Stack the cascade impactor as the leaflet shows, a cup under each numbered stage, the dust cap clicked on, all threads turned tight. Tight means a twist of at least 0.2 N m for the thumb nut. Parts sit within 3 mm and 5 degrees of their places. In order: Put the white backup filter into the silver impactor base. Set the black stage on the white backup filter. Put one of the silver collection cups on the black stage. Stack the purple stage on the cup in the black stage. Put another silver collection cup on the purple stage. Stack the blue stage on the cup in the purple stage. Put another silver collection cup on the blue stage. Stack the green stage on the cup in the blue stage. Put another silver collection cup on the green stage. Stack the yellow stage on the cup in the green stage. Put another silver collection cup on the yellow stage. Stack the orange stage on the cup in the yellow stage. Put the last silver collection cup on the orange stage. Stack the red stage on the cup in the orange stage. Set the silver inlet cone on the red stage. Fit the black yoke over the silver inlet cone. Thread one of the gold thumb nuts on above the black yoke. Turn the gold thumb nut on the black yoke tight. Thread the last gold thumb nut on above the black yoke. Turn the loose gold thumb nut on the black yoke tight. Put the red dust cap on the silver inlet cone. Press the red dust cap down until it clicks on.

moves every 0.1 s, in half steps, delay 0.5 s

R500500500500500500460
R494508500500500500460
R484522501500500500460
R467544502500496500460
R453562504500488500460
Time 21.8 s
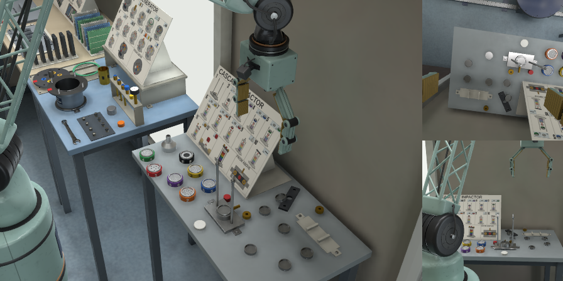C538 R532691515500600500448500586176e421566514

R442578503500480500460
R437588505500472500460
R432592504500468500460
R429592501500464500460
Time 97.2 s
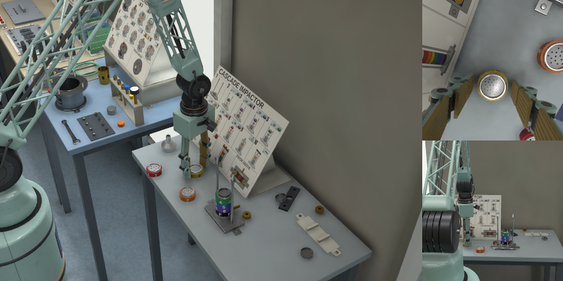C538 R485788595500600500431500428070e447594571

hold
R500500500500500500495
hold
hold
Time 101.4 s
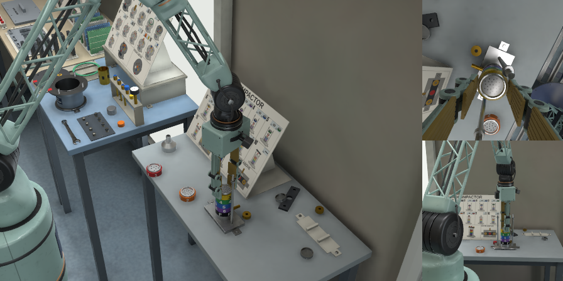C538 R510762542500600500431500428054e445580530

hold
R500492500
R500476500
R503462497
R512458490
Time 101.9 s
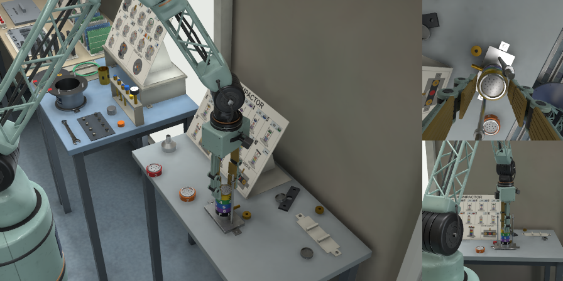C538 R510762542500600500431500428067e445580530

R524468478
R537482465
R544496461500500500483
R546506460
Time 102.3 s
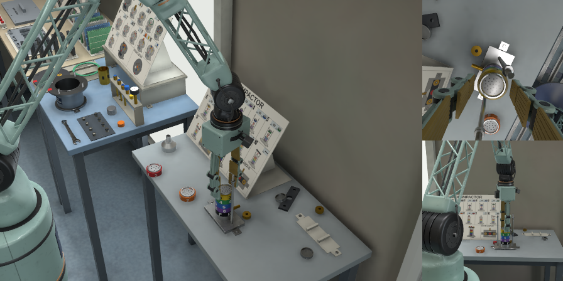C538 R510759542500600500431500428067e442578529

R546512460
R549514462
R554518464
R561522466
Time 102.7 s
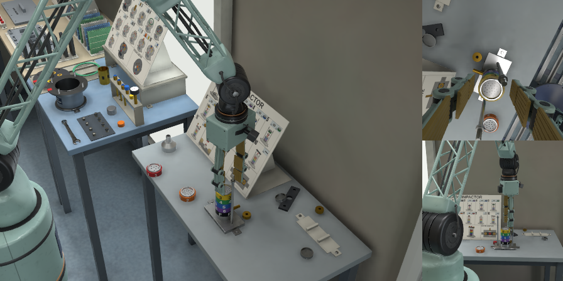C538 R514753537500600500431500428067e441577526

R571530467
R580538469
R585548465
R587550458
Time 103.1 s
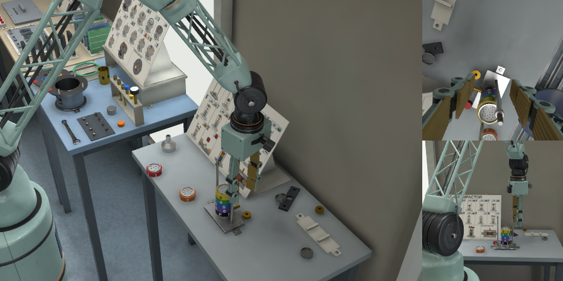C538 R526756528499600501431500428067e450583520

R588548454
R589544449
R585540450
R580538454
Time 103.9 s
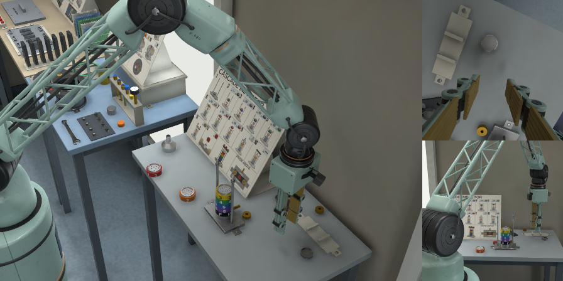C538 R557771512498600501431499428050e474604512

R502502499
hold
hold
R500514500
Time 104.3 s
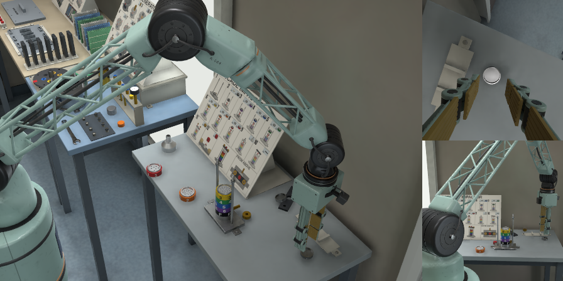C538 R570778505498600501431499428050e483616508

R501526502
R501538502
R501536502
R500528500
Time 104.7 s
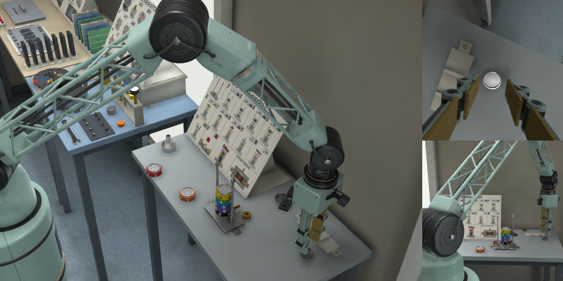C538 R571780504500600500431500428050e483616507

R500520500
hold
hold
hold
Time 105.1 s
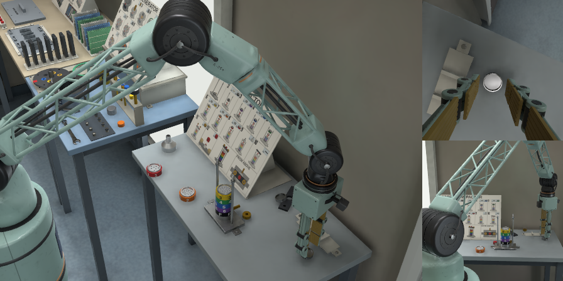C538 R571784504500600500431500428050e485619508

R500500500500500500484
hold
hold
hold
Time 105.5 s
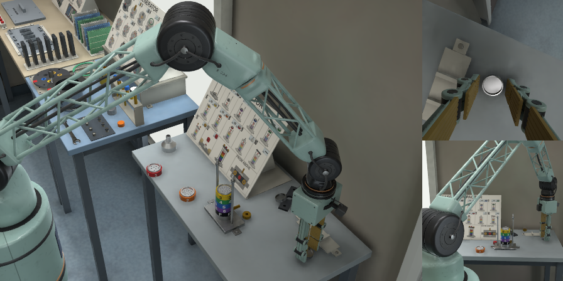C538 R571789504500600500431500428050e487621508

hold
R500500500500500500496
hold
hold
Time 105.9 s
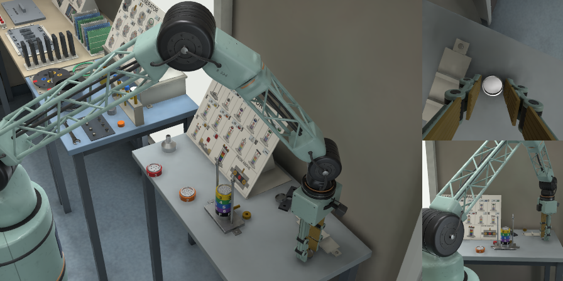C538 R571789504500600500431500428037e487621508

R499484503
R495468506
R481452519
R466446534
R449442552
R438446563
R434454571
R433458573
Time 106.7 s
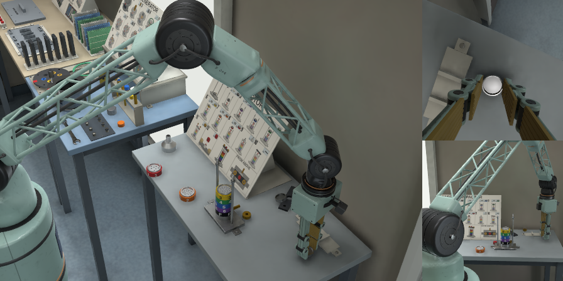C538 R570785505501600500431501428037e484617509

R433460575
R434462577
R437460580
R439460580
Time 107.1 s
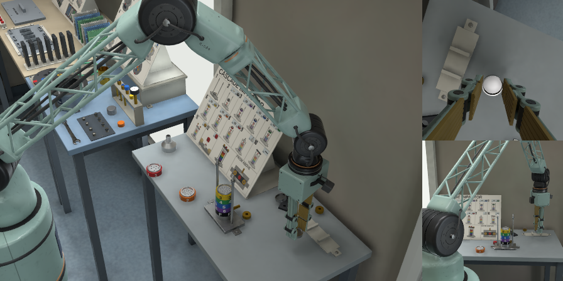C538 R561775514502600500431501428037e476607514

R437458574
R431460568
R424464551
R420470531
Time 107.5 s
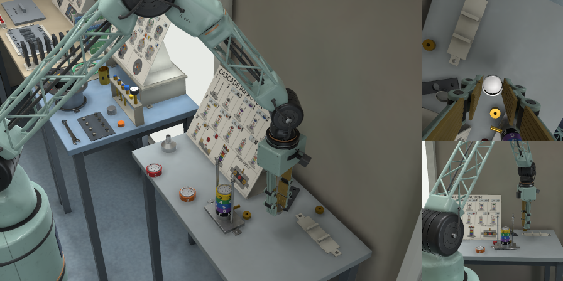C538 R547766530502600499431501428037e465596523

R422476506
R428484485
R442496470
R455504462
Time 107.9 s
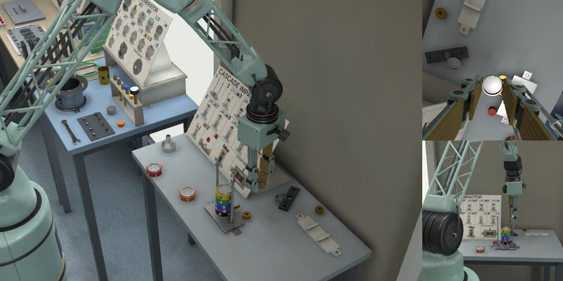C538 R532756547502600499431501428037e450584533

R470516465
R482520476
R492516488
hold
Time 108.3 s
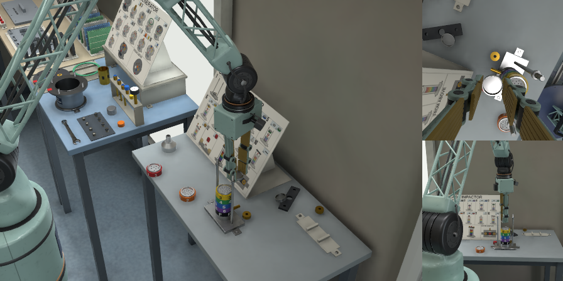C538 R518752549502600500431502428037e441578532

hold
hold
R500508500
R498516501
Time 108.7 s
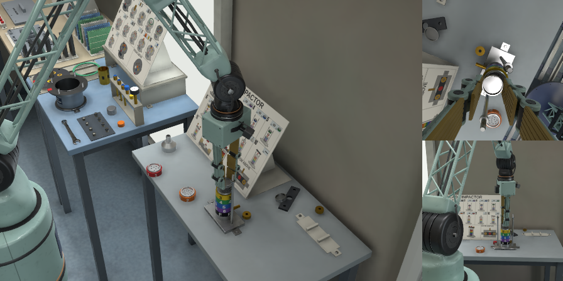C538 R510755542500600501431501428037e440577528

R501520502
R500514500
R500508500
hold
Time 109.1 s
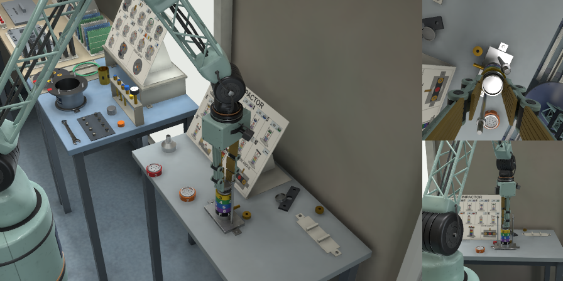C538 R510755541500600500431500428037e440577529

hold
R500502500500500500512
hold
hold
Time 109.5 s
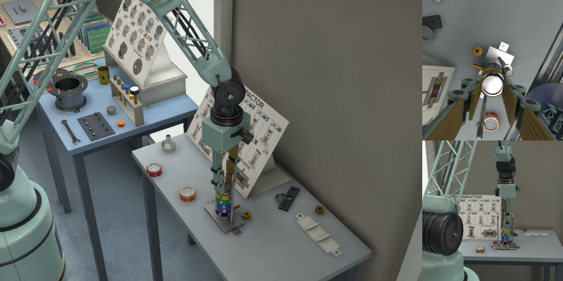C538 R510759542500600500431500428037e442578529

hold
hold
hold
R498494501
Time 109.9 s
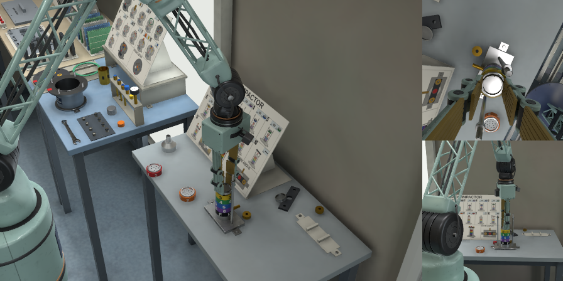C538 R510759542500600500431500428037e442578529

R498480501
R490472507
R479478519
R466492532500500500521
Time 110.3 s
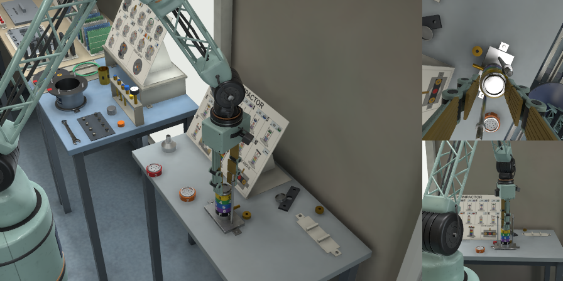C538 R510759542500600500431500428049e442578529

R459508538
R456522539
R457530537501500502500
R456532535
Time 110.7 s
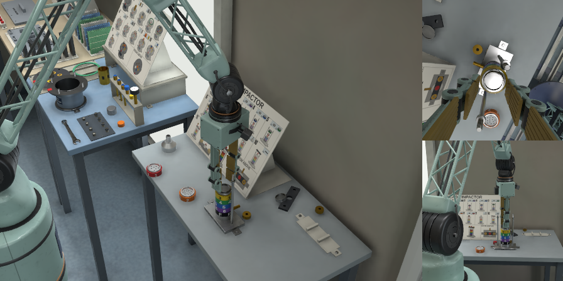C538 R509755543500600500431500428049e439576529

R456532535
R453536536
R447542538
R447550538
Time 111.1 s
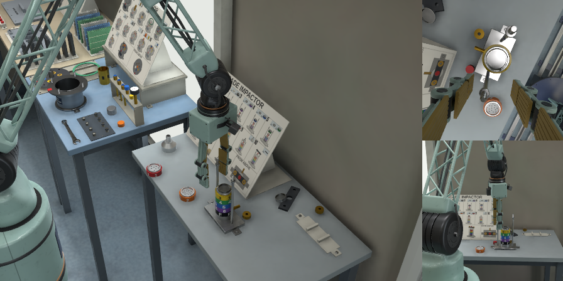C538 R500757550501600500431500428070e435575533

R448558535
R458558528
R474548517
R485530507
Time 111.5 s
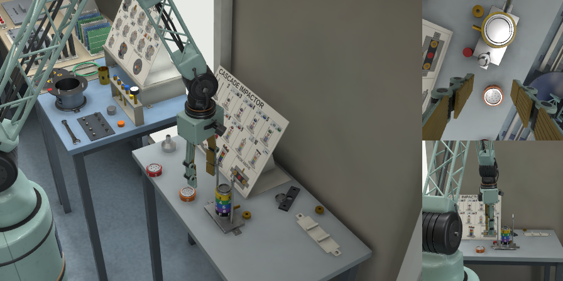C538 R489766559501600499431500428070e437577542

hold
R498502501
hold
hold
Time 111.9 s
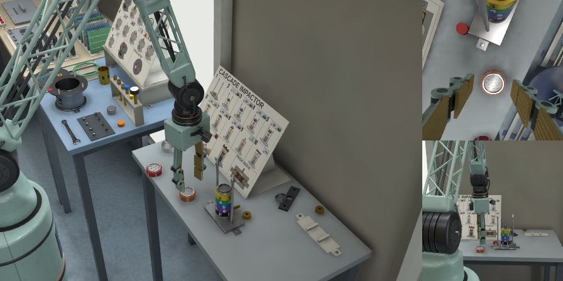C538 R481776565501600499431500428070e440581548

R500512500
R498524501
R498534501
R498532501
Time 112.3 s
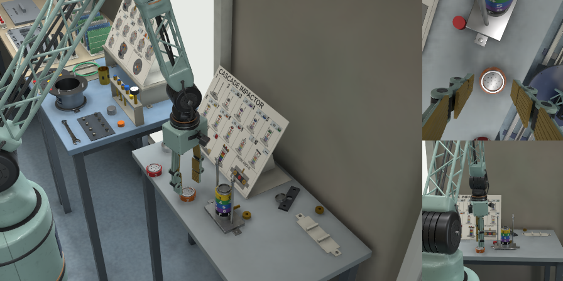C538 R480779565500600500431500428070e443583550

R500526500
R500520500
hold
R500502500
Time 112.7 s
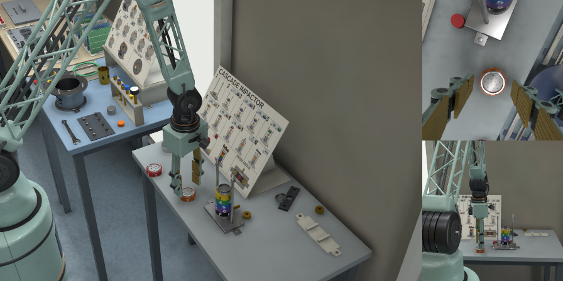C538 R480783565500600500431500428070e445585551

hold
R500500500500500500480
hold
R500500500
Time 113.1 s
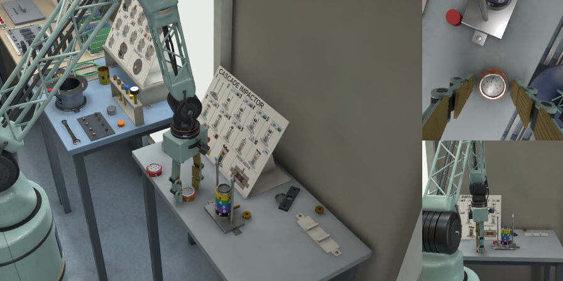C538 R479788565500600500431500428070e450589553

hold
hold
hold
hold
R500500500500500500495
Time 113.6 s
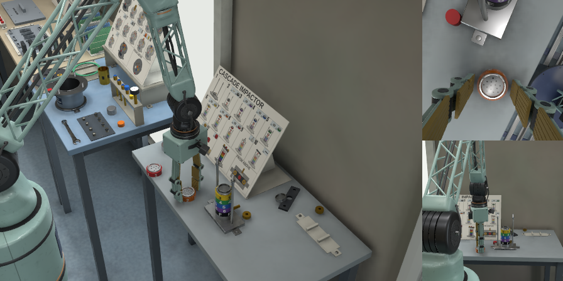C538 R479788565500600500431500428056e450589553

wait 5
R501486497
R502470493
R502450479
R505440461
R509430443
R515428434
R518430431
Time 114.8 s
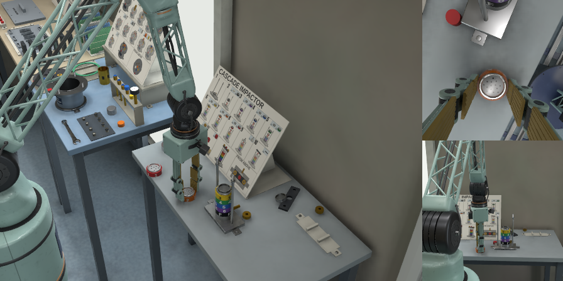C538 R480786565500600500431500428054e448587552

R520436431
R525440432
R534442435
R544446440
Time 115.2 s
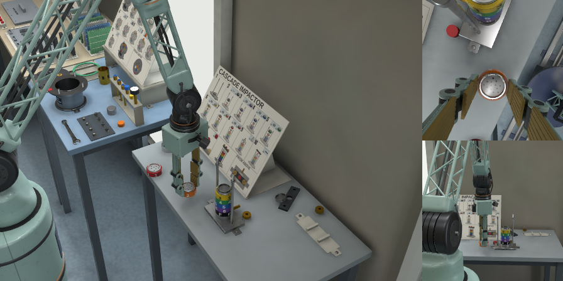C538 R481775558501600501431501428054e441580543

R553454448
R558464465
R558474486
R554488512
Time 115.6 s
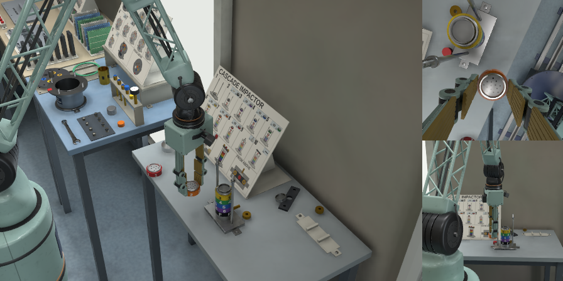C538 R485761543500600502431501428054e431572530

R552500532
R547512542
R542518539
R530524528
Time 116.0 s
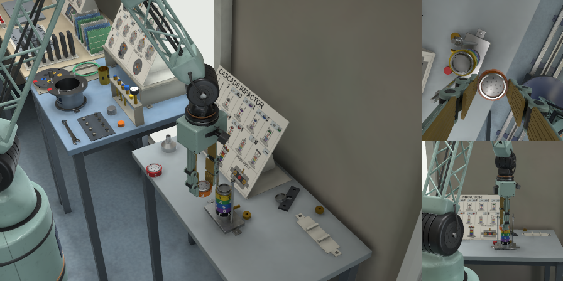C538 R495750533499600501431501428054e428569523

R520526517
R508518506
hold
hold
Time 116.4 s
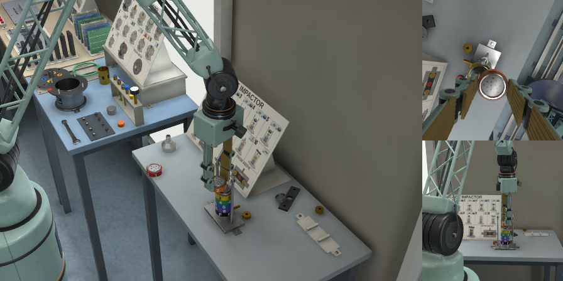C538 R505750538499600499431499428054e434573526

hold
R498506501
R498512501
R500514500
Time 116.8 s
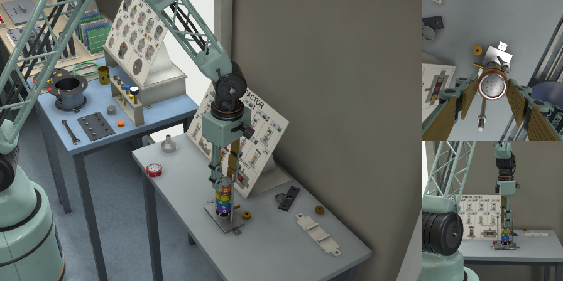C538 R510754542499600500431499428054e439577529

R500510500
R500508500
R500508500
R500506500
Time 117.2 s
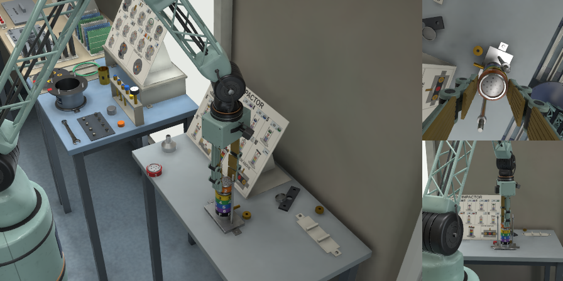C538 R510755542500600500431500428054e439576529

hold
R500502500
hold
R500502500500500500513
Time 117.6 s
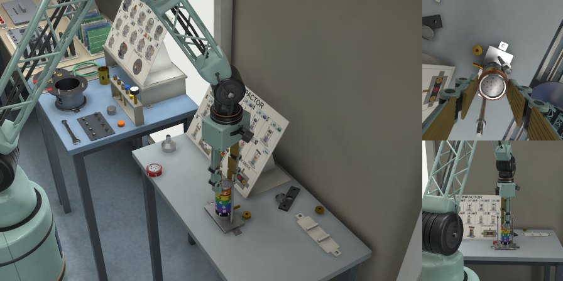C538 R510757542500600500431500428054e441578529

hold
hold
hold
R500498500
R500484500
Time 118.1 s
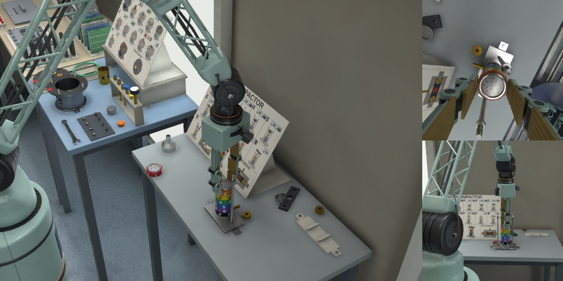C538 R510758542500600500431500428054e441578529

R503468501
R506454505
R513450508500502500500
R527458519500506500500
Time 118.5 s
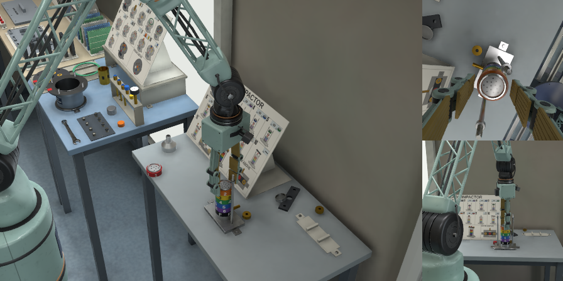C538 R510758542500600500431500428067e441578529

R541474529500510500500
R554496538500514500500
R563510539499518496483
R575528539501522489500
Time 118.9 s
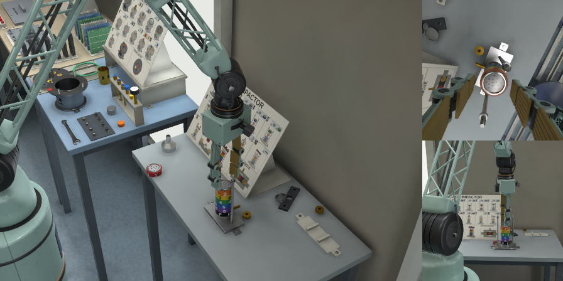C538 R511751542500600500431500428067e438575529

R581542538505526484500
R581558531509528481500
R579570526510528478500
R576578522510524478500
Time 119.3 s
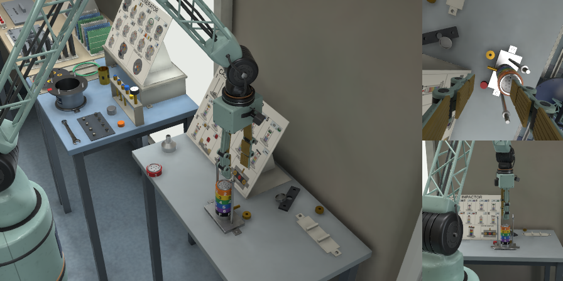C538 R520746548500600500425500434067e438576531

R571580520509520482500
R562578518507512487500
R553570515503504491500
R535556510
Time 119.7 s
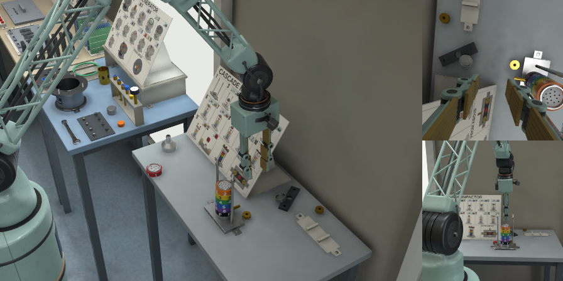C538 R536756556509600501414508450050e449584536

R518542505
R507520502
hold
R500500500
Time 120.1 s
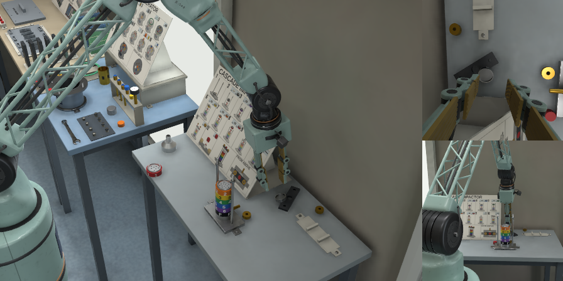C538 R552774560518598504410518461050e465599540

hold
R502502499
R503512501
R503522501502500499500
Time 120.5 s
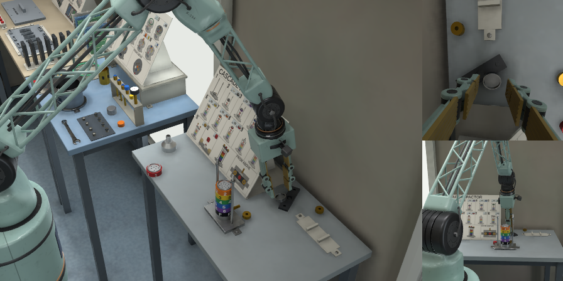C538 R554780561519598504410519461050e469603541

R505530503
R505528503
R505526503
R504518501
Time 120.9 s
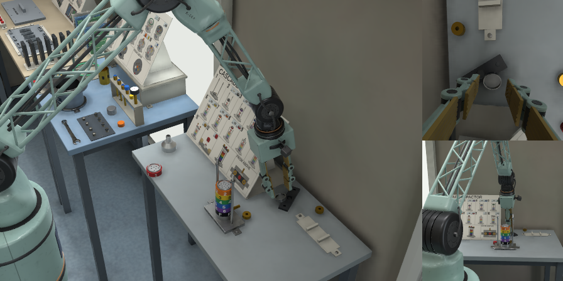C538 R554780561520598504410520461050e469603541

R502508499
hold
hold
R500498500500500500483
